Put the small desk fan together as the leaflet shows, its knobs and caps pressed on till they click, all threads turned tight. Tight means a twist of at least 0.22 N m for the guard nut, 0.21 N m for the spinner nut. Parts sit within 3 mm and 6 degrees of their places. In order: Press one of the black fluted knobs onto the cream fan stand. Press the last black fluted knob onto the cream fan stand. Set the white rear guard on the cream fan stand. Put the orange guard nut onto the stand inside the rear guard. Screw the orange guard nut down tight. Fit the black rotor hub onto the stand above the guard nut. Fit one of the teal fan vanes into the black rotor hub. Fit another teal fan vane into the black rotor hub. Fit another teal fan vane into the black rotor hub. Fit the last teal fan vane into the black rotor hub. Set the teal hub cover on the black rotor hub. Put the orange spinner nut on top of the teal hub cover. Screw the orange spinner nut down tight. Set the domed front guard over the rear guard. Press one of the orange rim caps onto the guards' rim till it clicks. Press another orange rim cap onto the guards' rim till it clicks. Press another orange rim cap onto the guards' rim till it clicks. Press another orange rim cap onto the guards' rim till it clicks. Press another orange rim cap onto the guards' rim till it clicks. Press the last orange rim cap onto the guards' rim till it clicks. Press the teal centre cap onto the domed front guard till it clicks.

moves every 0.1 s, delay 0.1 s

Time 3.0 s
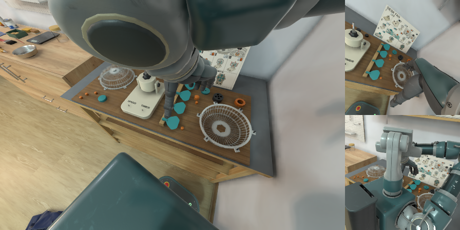C557 R505557296500600499556501583096t515488623i521606624m504606625r487607622l472604602e572497259 E535556

R499500499
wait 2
Re500497502
R498501500e500495503
R498501500e499494504
Re500493504
Re500491505
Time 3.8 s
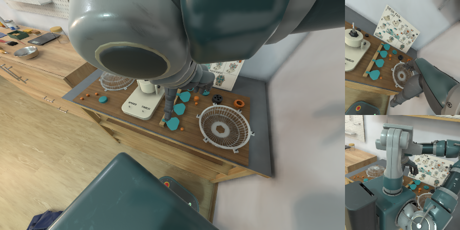C557 R505560296500600499556501583096t515488623i521606624m504606625r487607622l472604602e572498260 E535556

R499501500e499490506
Re499489507
Re498489507
Re498488507
Re498487508
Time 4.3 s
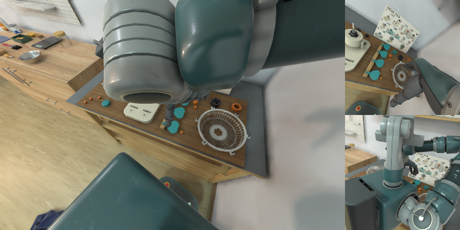C557 R505569296500600499556501583096t515488623i521606624m504606625r487607622l472604602e571501264 E535556

Re497486509
Re497486509
Re497487509
Re496487509
R499501499e496487509
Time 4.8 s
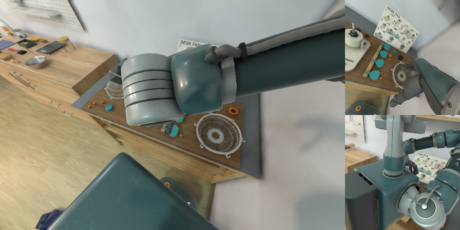C557 R505582296500600499556501583096t515488623i521606624m504606625r487607622l472604602e569506268 E535556

Re496488509
R499500500e496488509
Re495488509
Re495489509
Re495489509
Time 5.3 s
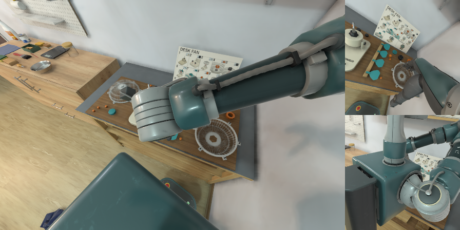C557 R505592296500600499556501583096t515488623i521606624m504606625r487607622l472604602e567510273 E535556

Re495489509
Re495489509
Re494489509
Re495491508
R499499499500500499500e496493506
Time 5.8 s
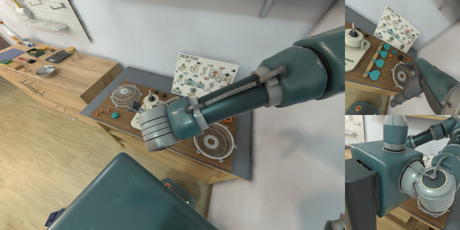C557 R505603296499600499556501583096t515488623i521606624m504606625r487607622l472604602e564515278 E535556

Re497495505
Re498496504
Re499496503
hold
Re500498501
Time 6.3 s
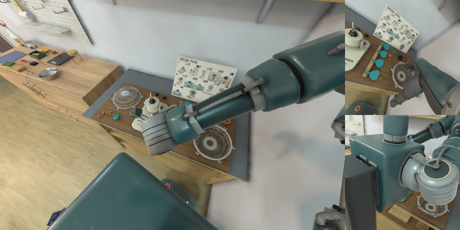C557 R505608296500600499556501583096t515488623i521606624m504606625r487607622l472604602e562518280 E535556

hold
hold
hold
hold
B500502501
B500508506
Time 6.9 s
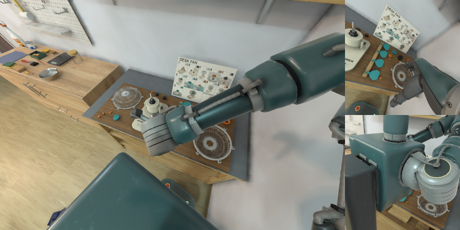C557 R505608296500600499556501583096t515488623i521606624m504606625r487607622l472604602e562518280 E535556

B500517514
R497500501 B500528522
B499537528
B499544533
B499550538
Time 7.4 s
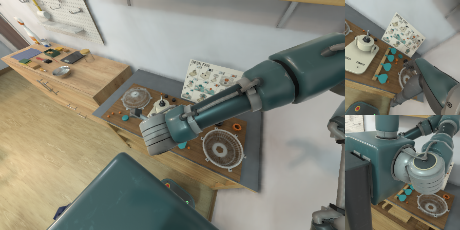C557 R504608296500600499556501583096t515488623i521606624m504606625r487607622l472604602e561518280 E535556

B498554542
B498557544
B498558545
B498558544
B498555543
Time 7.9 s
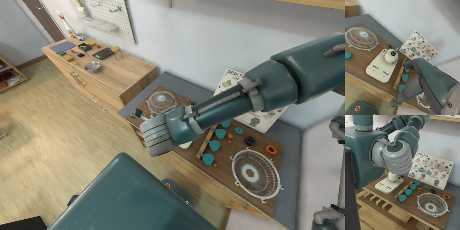C557 R505608296500600499556501583096t515488623i521606624m504606625r487607622l472604602e562518280 E535556

B498551540
B499546535
B499539529
B500530524
B500521517
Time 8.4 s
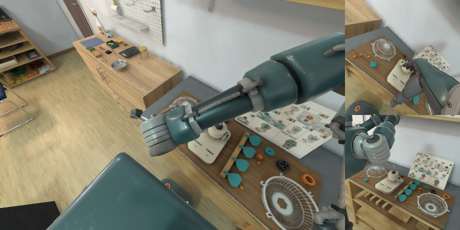C557 R505608295500600499556501583096t515488623i521606624m504606625r487607622l472604602e563518279 E535556

B500512509
hold
hold
hold
hold
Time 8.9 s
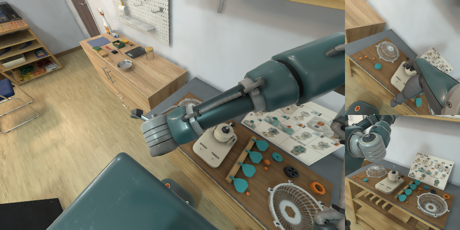C557 R505608296500600499556501583096t515488623i521606624m504606625r487607622l472604602e562518280 E535556

hold
E499500
E485501
E457504
E422507
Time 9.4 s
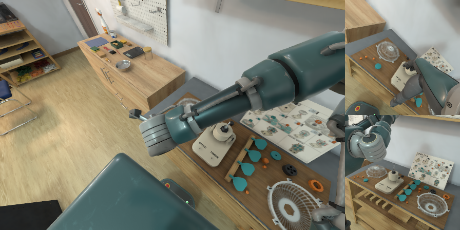C558 R499608296500600499548501588096t515488623i521606624m504606625r487607622l472604602e557518286 E529556

E392510
E374511
E372511
E387510
E416508
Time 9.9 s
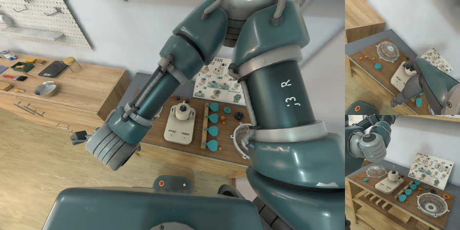C560 R463607285501600499492501600096t515488623i521606624m504606625r487607622l472604602e517517308 E496559

hold
hold
hold
hold
hold
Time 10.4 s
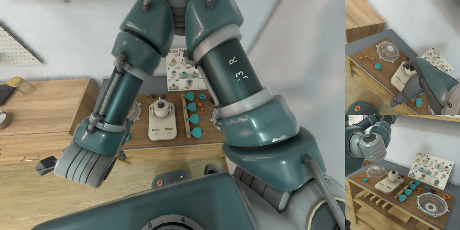C561 R455607278501600500475501597096t515488623i521606624m504606625r487607622l472604602e504516310 E486560

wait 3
Ri501500500r500495501
Rm501500500r500472499l501485506
Ri502500500m502500500r501440477l505454502
Rr502441452l507436478
Rr504465447l506452454
Rr502491466l504479458
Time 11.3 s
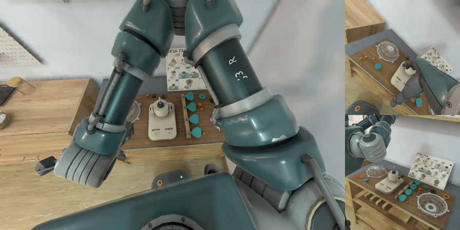C561 R455607278501600500475501597096t515488623i523606624m506606625r490540579l478540584e504516310 E486560

Rl501499476
hold
R501497502t500504501i501493501m500496500r500500499l501501497
R503492509t500510501i501487501m500490500e516506511
R506490520t500511501i500486501m500488500e530517522
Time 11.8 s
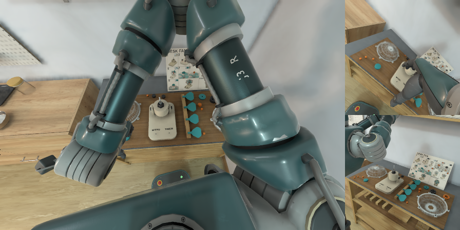C561 R455605280501600500475501597093t515492624i524598625m506602625r490540567l479539560e507517312 E486560

R511497536500499500500t500512500i500488500m500488500e544526528
R515505547t500512500i500489500m500488500
R516510551500499500500t500513500i500489500m500488500
R515511550501499500500t500514500i500489500m500488500
R514512549501499500500t500511500i500495500m500489500
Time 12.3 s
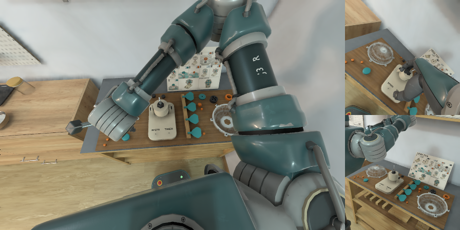C561 R461607304501600499473501596055t515511624i524580626m506583625r490540566l479539560e531526322 E486560

R513512550501499500500t500503500i500495500m501495500e541508505
R514512550t500502500i500498500m501496500e537507502
R514511550501499500500t500501500i500497500e534509501
R514511550t501514498i499493499m500493498r500501498l500500498e530509500
R514511550500499501500t500502500i500500499m500499500r500500499l500500499e526509499
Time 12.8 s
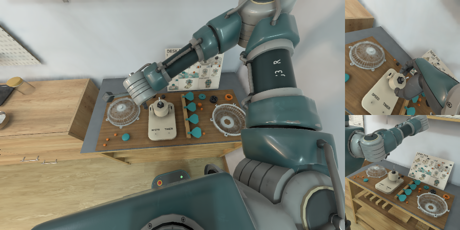C561 R468614332501600500472501596040t515519624i524574625m507575625r490540566l479539560e550531324 E486560

R514511550500499500500i500501500e523511499
R514512550501499500500r500500501l500500501e518513500
R514514549501499500500e514511500
R513517548501499500500e508513501
R512524545501499500500e503519503
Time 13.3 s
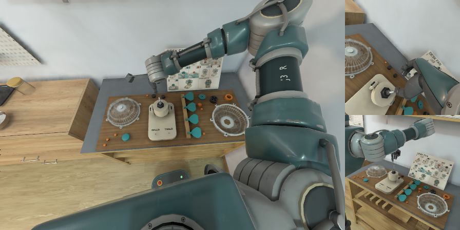C561 R476622359501600499469501595041t515519624i524575625m507575625r490540566l478539560e558537324 E486560

R511530540e499521504
R510538534501499500500e494525505
R507543529e491529505
R506546524e492537504
R505548521
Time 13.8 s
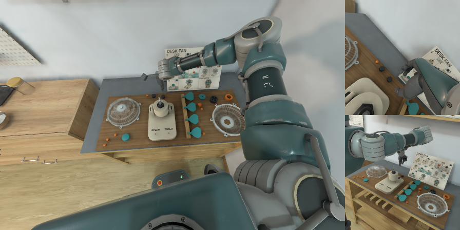C562 R481643378501600500468501595041t515518624i524575625m507575625r490540566l478539560e555551326 E486560

R504550518501499501500
R503547516
R502541512
R500532507
R499522502
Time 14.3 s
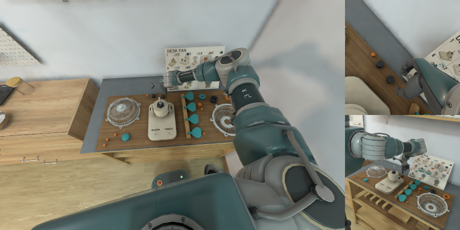C562 R483666386500600500467500594041t515518624i524575625m507575625r490540566l478539560e549569325 E486560

R498513499
R499505499
R499501498
hold
hold
hold
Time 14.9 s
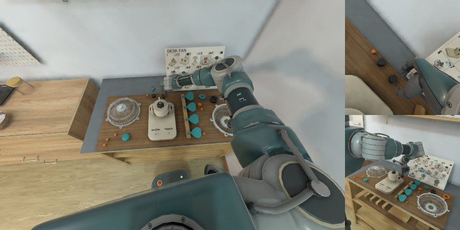C562 R483669387500600500467500595041t515518624i524575625m507575625r490540566l478539560e548572325 E486560

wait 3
R500499497
hold
hold
R499499499
hold
R495502499500500499500
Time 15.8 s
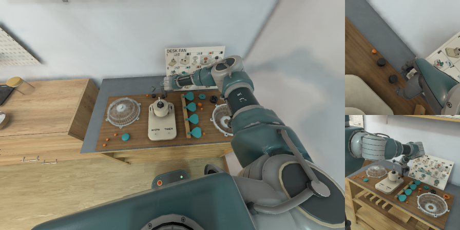C562 R483669386500600500467500595041t515518624i524575625m507575625r490540566l478539560e548572325 E486560

R490505500
R490510500
R495513500
R498514498
R500514498
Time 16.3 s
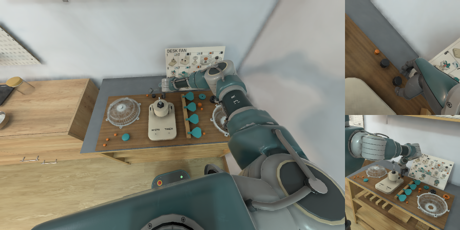C562 R480675387500600500467500595041t515518624i524575625m507575625r490540566l478539560e543577324 E486560

R500512498
R499509499
R499504499
hold
R500502498
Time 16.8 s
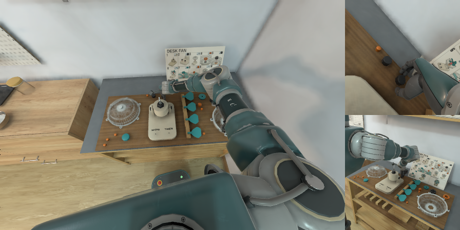C561 R480679387500600500467500595042t515518624i524575625m507575625r490540566l478539560e541580323 E486560

hold
Ri500501500
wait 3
R499499498t501505500i500496500m500495500
R499497498i500495500e497496501
Rt500505500m500495500
R499497498t500504500i500495500m500495500
Rt500504500i500495500m500495500
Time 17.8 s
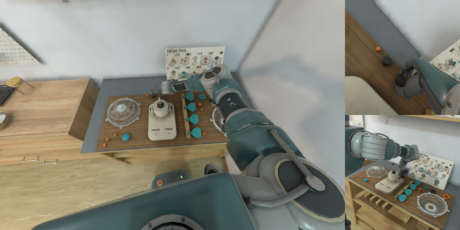C562 R480679387500600500467500595032t515523624i524570625m507570625r490540566l478539560e541579323 E486560

Ri500495500m500495500
Rt500504500i500495500m500495500
Rt500499500i500495500m499500500
Rt500503499i500499499m499498499
Rt501512497i499496498m499495497r500500498l501500498
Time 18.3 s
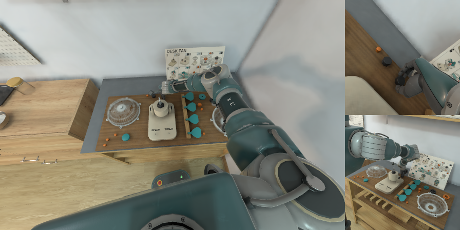C562 R480678387500600500468500595026t515524625i524564626m506566626r490540566l478539560e541579323 E486560

Rt502520495i499494498m500491497r500500497l501500497
Rt501515497m500493498
Rt501513497r500500497l501500497
Rm500493497r500500497
R499497498l500500498
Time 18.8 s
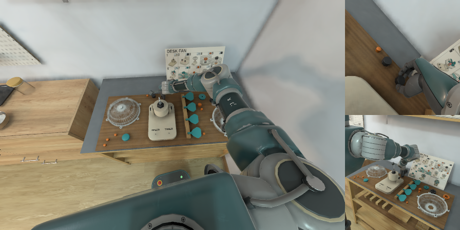C562 R480678387500600500468500595023t516527624i524565625m506565625r490540562l479539556e541579323 E486560

R499493498r500500497l500500498
R500484495500499500500
R501474491500498500500i499493498r500501497l500501498
R503463482500495500500
R504456474500493500500t501515496i499492498m500493498r500501498l500501498e531466503
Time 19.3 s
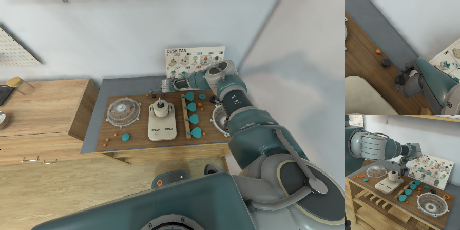C562 R480670384500600500465500594023t516527624i524565625m506565625r490540559l479540553e549571325 E486560

R504453470500492500500t501516495m500492497r500501498e530463501
R504453468499491500500t501518495i498491497m500491497l500501499e529463498
R504454467499491500500i498490497r499501499l500501499e528465496
R504454467499491499500t501518495r499501499
R504454467499491499500r499502499
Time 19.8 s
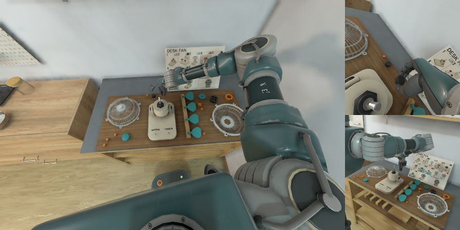C562 R483645369500600501451499587023t516527624i523565625m507565625r490542556l478541551e565552323 E486560

R505456465499490500500
R506461460499489500500e524472487
R507470456499487500500e523477486
R507489452499486500500e523490487
R508509450499485499500e524512489
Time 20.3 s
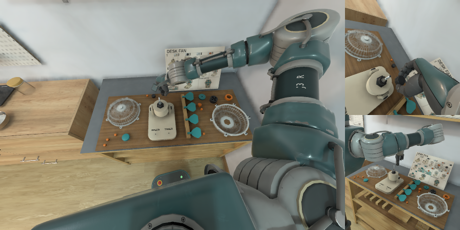C561 R487625349500600501434499575023t515527624i523565625m507565625r489543556l478542551e578540317 E486560

R508526453499486499500e521528492
R507537458499488499500e515532495
R506542462499489500500e508530497
R506543463499490500500
R506543463499490500500
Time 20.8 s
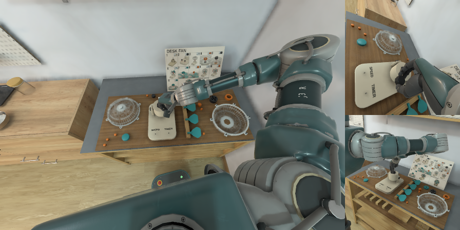C561 R491642327500600500419500558023t515527624i523565625m507565625r489543556l478542551e585556314 E486560

R506542465500490500500
R505537471500491500500
R504531476500493500500e501521496
R502523484500496500500
R501516491500498500500
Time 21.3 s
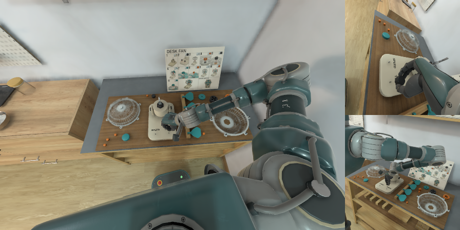C561 R494661312500600500411500545023t515527624i523565625m507565625r489543556l478542551e586570312 E486560

R500510496
R500506498
R499503499
R499502499
R499502499
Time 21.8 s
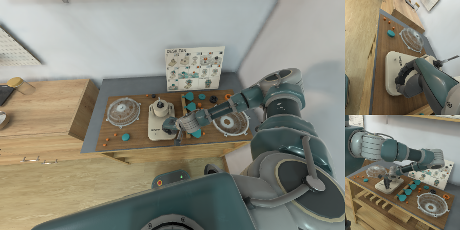C561 R494666310500600500410500544023t515527624i523565625m507565625r489543556l478542551e586573311 E486560

hold
hold
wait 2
R496503501
R494505504
R495503503
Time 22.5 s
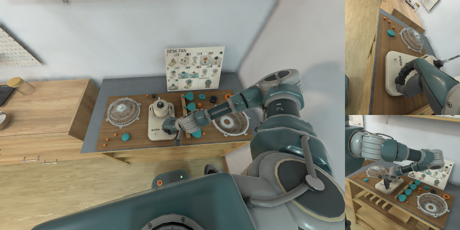C561 R493667311500600500410500544023t515527624i523565625m507565625r489543556l478542551e584574312 E486560

hold
hold
hold
R499500499
hold
